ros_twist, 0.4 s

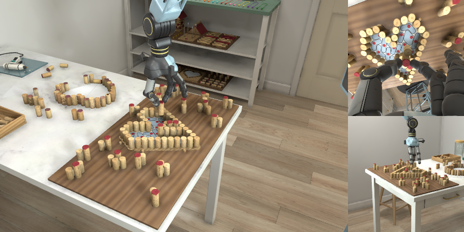R 668 -355 149, -1 -2 -100, -65 -76 3, 17, tips 0 -21 176, 30 97 176, 0 20 178, -30 95 176. Camera 534 640 722, 7 -84 -54, -99 -10 2

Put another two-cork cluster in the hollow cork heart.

twist: {linear: {x: 0.020, y: 0.055, z: -0.013}, angular: {x: 0.00, y: 0.00, z: -0.18}}
gripper: {position: 0.002}
thumb: {thumb_x: 0.000, thumb_y: 0.000, thumb_z: 0.000}
index: {index_x: 0.000, index_y: 0.000, index_z: 0.000}
middle: {middle_x: 0.000, middle_y: 0.000, middle_z: 0.000}
ring: {ring_x: 0.000, ring_y: 0.000, ring_z: 0.000}
